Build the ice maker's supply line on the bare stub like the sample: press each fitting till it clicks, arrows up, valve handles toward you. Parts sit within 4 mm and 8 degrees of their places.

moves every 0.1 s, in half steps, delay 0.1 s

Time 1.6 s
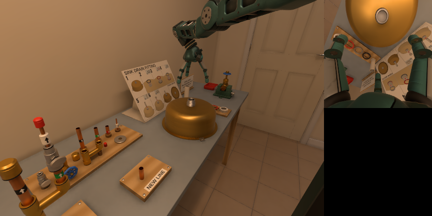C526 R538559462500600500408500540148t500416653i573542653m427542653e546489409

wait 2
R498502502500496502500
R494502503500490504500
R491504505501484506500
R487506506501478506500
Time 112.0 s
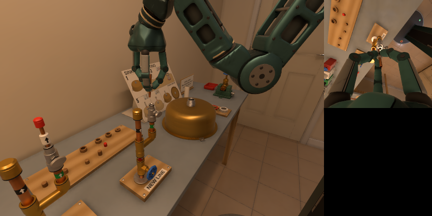C526 R491535360500600500583500444007t500491651i513507651m489506651e555521347

Ri477488485m523490485
Ri476488484m523490485
Ri476488484m523490485
Ri476488484m523490485
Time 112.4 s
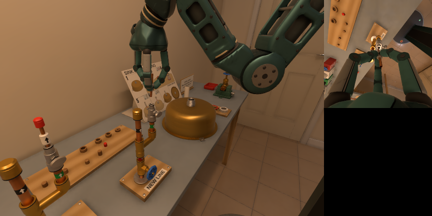C526 R492534359499600500583501444007t500491651i513507651m489506651e555521347

Ri476488484m523490484
R502498498i476488484m524490484
R504494496i476488484m524490485
R502492496i476488484m523490485
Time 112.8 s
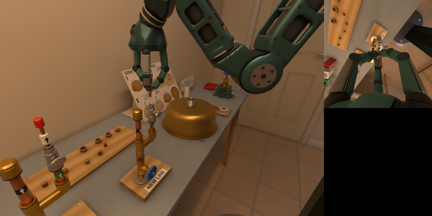C526 R491534359500600500583500444007t500491651i513507651m489506651e555521347

R500490498500502500500i476488484m523490485
R500492498i476488484m524490485
R502494496i476488484m524490485
R502498496i476488484m524490485
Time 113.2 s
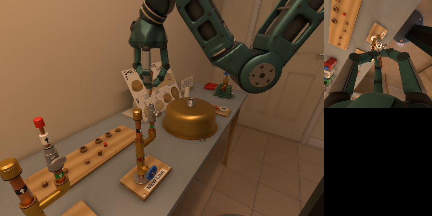C526 R491532359499600500582500443007t500491651i513507651m489506651e554521346

R502504498500502500500i476488484m524490484
R502508498i476488484m524490484
R500510500i476488484m524490484
R500508500i476488484m524490485
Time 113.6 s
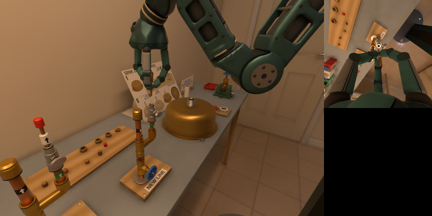C526 R492533358500600500582500443007t500491651i513507651m489506651e554521346

Ri476488484m524490485
Rt501515491i476488484m524490484
Ri476488484m524491484
Ri476488484m524491484
Ri476488484m524491485
Ri476488484m524491485
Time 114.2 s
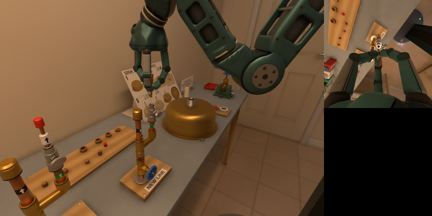C526 R492534358500600500582500443007t500491651i513507651m489506651e555521346

R498504500500500496500i476488484m524491485
R496514502497500488500i476488484m524491485
R496520502494500487500i476488484m524491485
R498524502i476488484m524491485
R500524500t501515491i476488484m524491485
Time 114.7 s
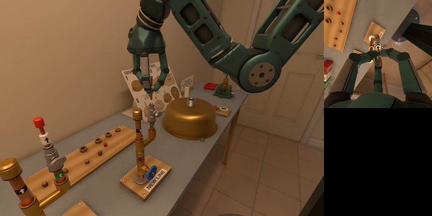C526 R491536358506600498582494443007t500491651i513507651m489506651e553520347

R502522502i476488484m524491485
R504518504498500500500i476488484m524491485
R505516508496500502500i476488484m524491485
R505518509494500503500i476488484m524491485
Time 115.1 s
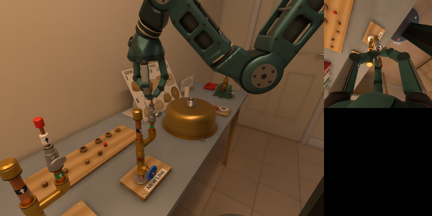C526 R492541358506600497582493443007t500491651i513507651m489506651e555521347

R505520509494500503500i476488484m524491485
R505522509496500502500i476488484m524491485
R505522506t501515492i476489485m524491485
R502524502498500500500t501515492i476489485m524491485
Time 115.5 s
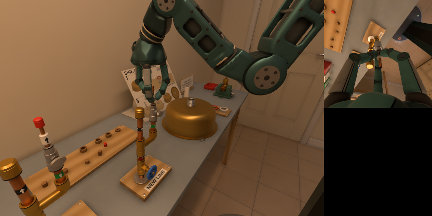C526 R493544360504600494582493443007t500491651i513507651m489506651e558523348

R502526500t501515492i476489485m524491485
R500526498t500517490i478487486
R500526498
R498520496
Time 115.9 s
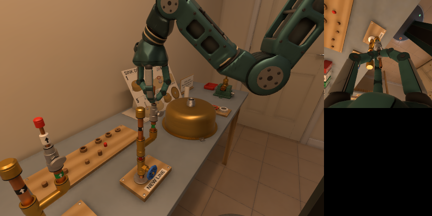C526 R493544361503600493582494443007t500492651i513507651m490506651e559523348

R495510491503498494500
R490502485505500493500
R488498481507500493500
R488498483506500495500
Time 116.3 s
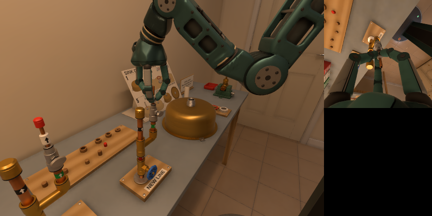C526 R492544360505600495582493443007t500492651i513507651m490506651e558522348

R495500489
hold
hold
hold
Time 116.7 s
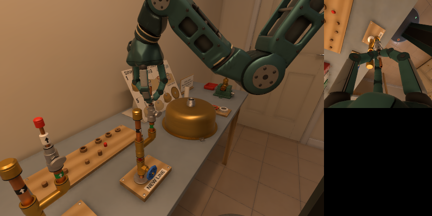C526 R491543358507600497582493443007t500492651i513507651m490506651e556522346

R498502498500500498500t500509495i487493493m513493493
R498500498t500501500i499499500m501499500
Rt500499500i501500500m499500500
R500498498t500499500i501501500m499501500
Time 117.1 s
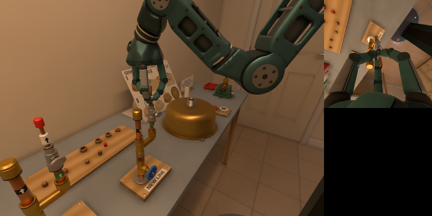C526 R491543358508600497582492443008t500491652i514508652m489506652e555521347

R500492500t500498499i501501499m499501499
R500486500t500498499i501501499m498501499
R500476500500500504500t500489500i507504500m493504500
R500468500503500506500t500486501i510506501m491505501
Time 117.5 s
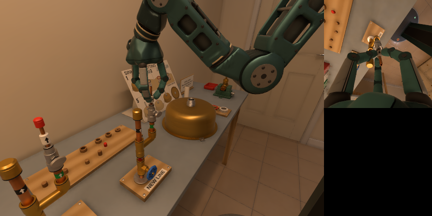C526 R491542358508600497582492443013t500488651i516509651m487507651e555521347

R500460500503500506500i508505501m492505501
R502458500503500506500i503502501
R502460498503500506500i499499500
R500468500503500506500t500499500
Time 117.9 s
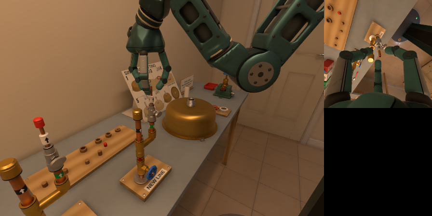C526 R491534358503600499582496443036t500475652i524514652m478512652e552520346

R500482500500500504500
R500494500500500502500
hold
hold
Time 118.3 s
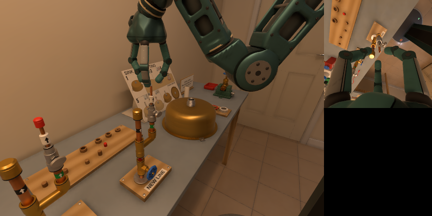C526 R491529358500600500582500443036t500474652i523513652m478513652e551519346

B501500500
B508500500
B520500500
B535500500
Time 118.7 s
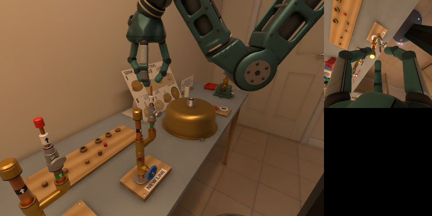C526 R490529358500600500582500443036t500474652i523513652m478513652e550519347

B548500500
B558500500
B563500500
R498502502 B564500500
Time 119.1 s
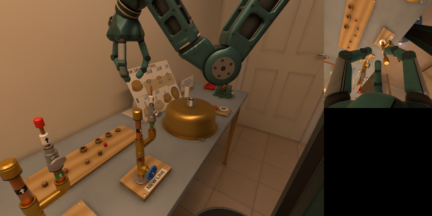C526 R473530370500600500582500443036t500474652i523513652m478513652e536520357

B561500500
B553500500
B542500499
B529500499
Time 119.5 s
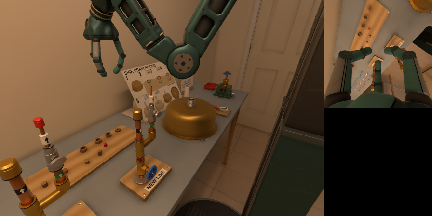C526 R453530384501600500582499443036t500474652i523513652m478513652e515520371

B514500500
hold
hold
hold
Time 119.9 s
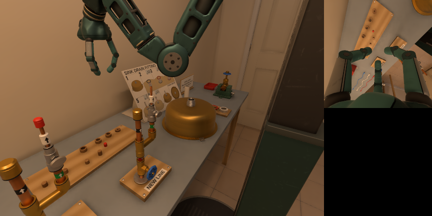C526 R448530387501600500582499443036t500474652i523513652m478513652e509520375

hold
hold
R492522505500498500500
R492540501500494500500
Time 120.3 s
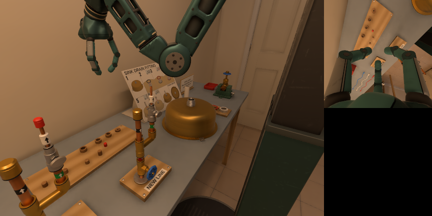C526 R449530387500600500582500443036t500474652i523513652m478513652e509520375

R494564499500490500500
R492578501500488500500
R488596501500486500500
R482606504500484502500
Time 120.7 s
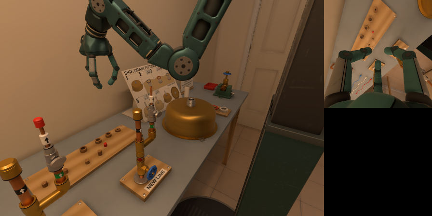C526 R447544387501600500586499449036t500474652i523513652m478513652e515522375

R482610504500484502500
R484610504500484502500
R484608502500484502500
R486608502500482502500
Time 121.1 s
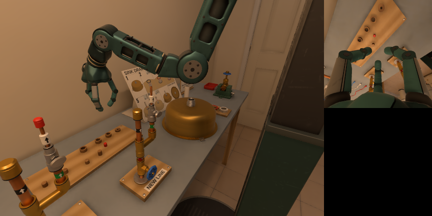C526 R443566388501600500591499459036t500474652i523513652m478513652e522525375

R484608502500482502500
R484608504500484502500
R484600504498486502500
R486586504500488502500
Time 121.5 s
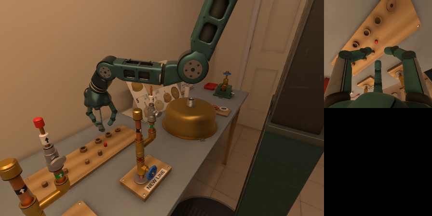C526 R441589388501600500595499470036t500474652i523513652m478513652e523525376

R490564501500492502500
R494544501
R496524500500498502500
R498510500
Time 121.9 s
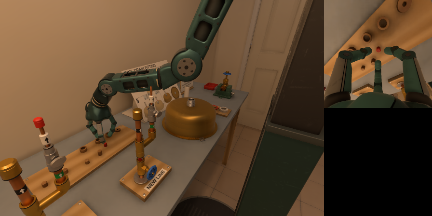C526 R439601388501600500597499475036t500474652i523513652m478513652e518523377

R498502500
hold
R500500500
hold
R500502500t500502500i498499500m502499500
R502512500t500504500i496498500m504498500
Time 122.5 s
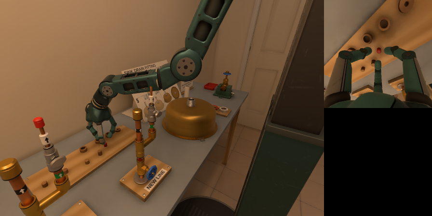C526 R439602388500600500597500475035t500474652i523513652m478513652e518523377

R504524498i496498500
R506528497t500504500i496498500m504498500
R504526498t500504500i496498500m504498500
R502520498t500504500i496498500m504498500
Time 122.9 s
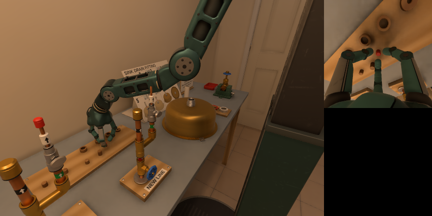C526 R439606388500600500597500475026t500479652i519511652m482511652e517523377

R500514500t500504500i496498500m504498500
R500508500t500504500i496498500m504498500
Rt500504500i496497500m504498500
Rt500504500i496497500m504498500
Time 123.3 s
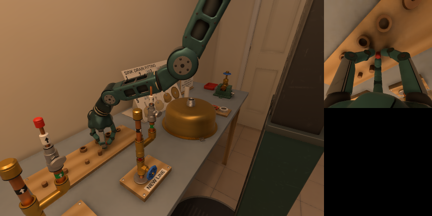C526 R439609388500600500597500475016t500484652i514508652m486508652e515522377

Rt500504500i496497500m504498500
Rt500502500i499500500m501500500
Rt500506497i491495495m509495495
Rt500513493i482490488m518490488
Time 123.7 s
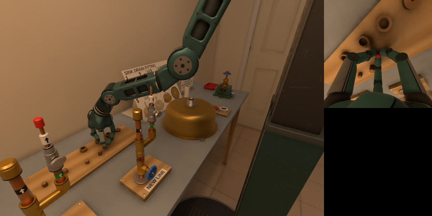C526 R439609388500600500597500475011t500486653i512507653m488507653e515522377

Rt500518489i476486483m524486483
Rm522487484
R500498500i478487484
R500492500
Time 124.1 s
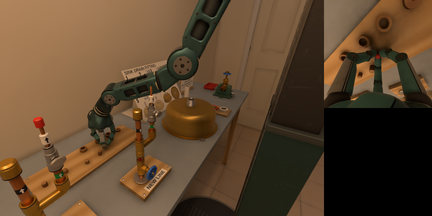C526 R439609388500600500597500475007t500488651i510506652m490506651e515522377

R500482500m521488485
R500458502500502500500
R500434502500504500500
R500412504500508500500
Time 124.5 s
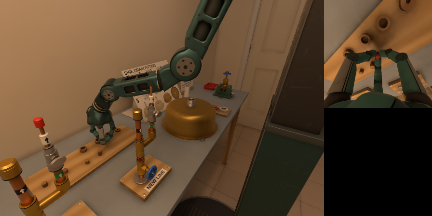C526 R439603388500600500597500474007t500488651i510506651m490506651e518523377

R499396506500512500500
R497388508500514500500
R497384508500516498500
R497384508500516498500
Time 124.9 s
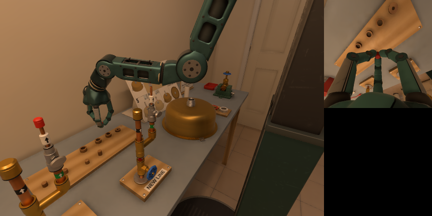C526 R439582389499600500594501467007t500488651i510506651m490506651e522525376

R497384508500516498500
R497384508500514500500
R497384508500516500500
R497384508500516498500
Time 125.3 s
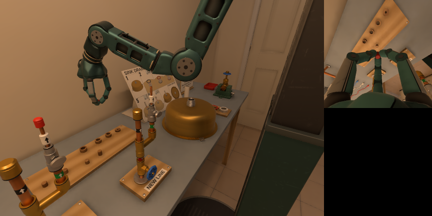C526 R439558391499600500590501456007t500488651i510506651m490506651e518523377

R497386508500516498500
R497394506500514498500
R497404506500512498500
R498424504500510498500
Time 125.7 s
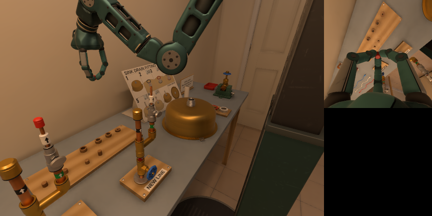C526 R438535393499600500585501447007t500487651i510506651m490506651e507519378

R498446504i479487485
R500472502
R500490502500502500500
hold
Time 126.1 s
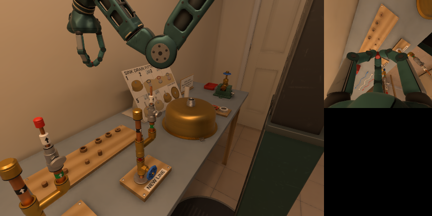C526 R438526393500600500583500444007t500488651i510506651m490506651e500514378

hold
B499500500
B493500500
Ri479487485m520487486 B482500500
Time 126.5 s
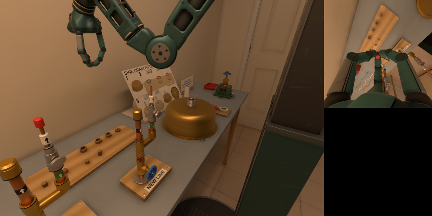C526 R438526393500600500582500443007t500488651i510506651m490506651e500514378

B468500500
Ri479487485m520487486 B455500500
Ri479487485m520487486 B445500500
Ri479487485m520487486 B438500500
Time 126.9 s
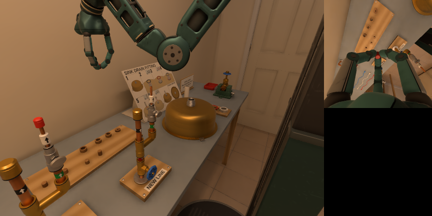C526 R449526386500600499582500443007t500488651i510506651m490506651e509514372

Ri479486485m520487486 B433500500
Ri479486485m520487486 B432500500
Ri480486485m520487486 B435500500
Ri480486485m520487486 B440500500
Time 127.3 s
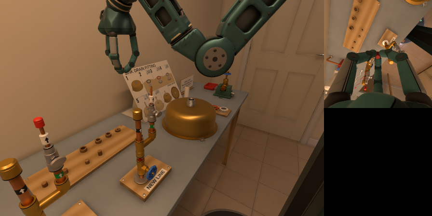C526 R472526370500600500582500443007t500488651i510506651m490506651e531514357

Ri480486485m520487486 B447500500
Rt500518489i480486485m520487486 B457500500
Ri480486485m520487486 B470500500
Ri480486485m520487486 B484500500
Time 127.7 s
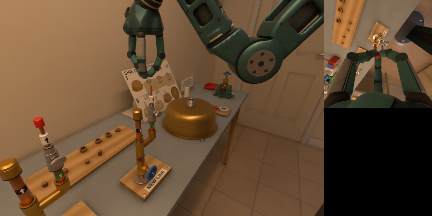C526 R490525358499600500582501443007t500488651i510506651m490506651e550514344

Ri480486485m520487486
Ri480486485m520487486
Ri480486485m520487486
Ri480486485m520487486
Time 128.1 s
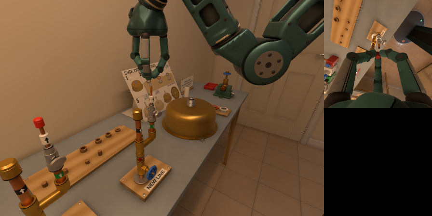C526 R491526357500600500582500443007t500488651i510506651m490506651e553514342

Ri480486485m520487486
Ri480486485m520487486
Ri480486485m520487486
Ri480486485m520487486
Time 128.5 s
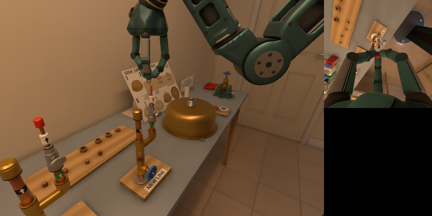C526 R492525357499600500582500443007t500488651i510506651m490506651e553514342

Ri480486485m520487486
Ri480486485m520487486
Ri480486485m520487486
R502496500i480486485m520487486
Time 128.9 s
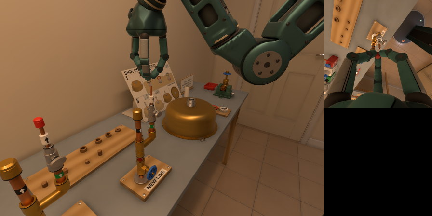C526 R491526357500600500582500443007t500488651i510506651m490506651e553514342

R502494502i480486485m519487486
R502492504i480486485m519487486
R503492506500502500500i480486485m519487486
Ri480486485m519487486
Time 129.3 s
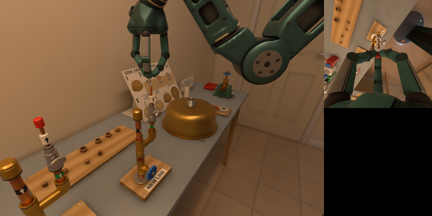C526 R492525357500600500582500443007t500488651i510506651m490506651e553514342

R502500504i480486485m519487486
R502504502i480486485m519487486
R500508502i480486485m519487486
R500508500i480486485m519487486
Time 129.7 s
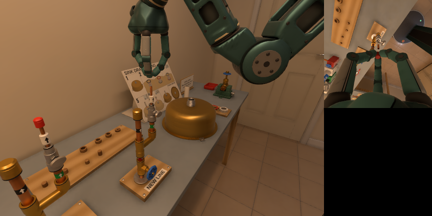C526 R492525358499600500582500442007t500488651i510506651m490506651e553514343

R500508500i480486485m519487486
Ri480486485m519486486
R500502500i480486485m519486486
Ri480485485m519486486
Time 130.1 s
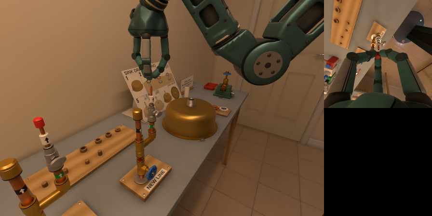C526 R492526358500600500582500442007t500488651i510506651m490506651e553515343

Ri480485485m519486486
Ri480485485m519486486
Ri480485485m519486486
R500502500500500498500i480485485m519486486
R502510500503500494500i480485485m519486486
R502518500505500491500i480485485m519486486
R502524500i480485485m519486486
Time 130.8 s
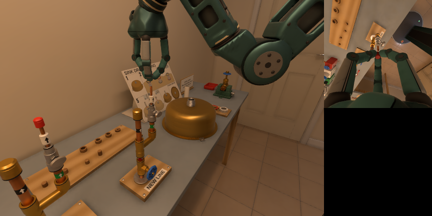C526 R492527358502600501582499442007t500488651i510506651m490506651e553515342

R500524500i480485485m519486486
R502522502i480485485m519486486
R502518504i480485485m519486486
R505516508498500502500i480485485m519486486
